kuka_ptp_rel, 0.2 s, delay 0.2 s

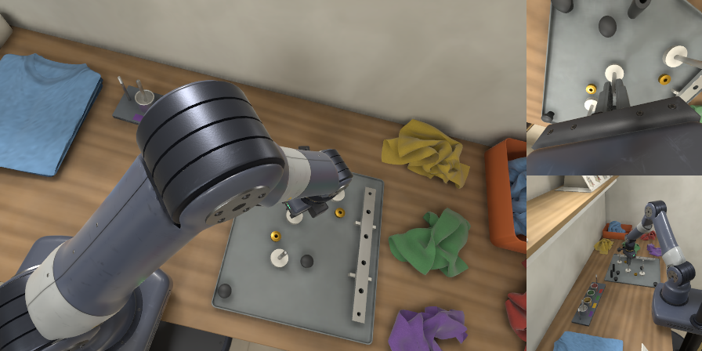R joints 45 49 87 1 44 -91, 394 -327 90, 1 1 -100, 72 -70 0, 9. Torso joints 581. Base. Camera 140 -228 812, 39 1 -92, 28 -95 11

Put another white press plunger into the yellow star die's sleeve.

PTP_REL {A1 -2.02, A2 -4.31, A3 0.88, A4 -0.05, A5 3.41, A6 2.08}
GRIP(0.0)
